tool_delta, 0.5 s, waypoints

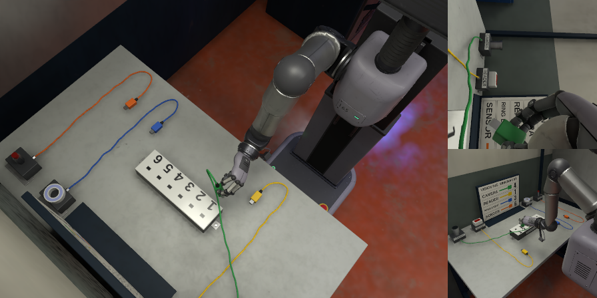R 58 1139 361, -69 64 -34, 2 -45 -89, 17, tips 13 24 104, 20 53 105, 5 53 105, -8 36 47. Base. Camera 1281, 5 92 39, 100 -6 0

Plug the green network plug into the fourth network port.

R412466571453486411485t502518494i499491497m500492497r500500500 B500500500
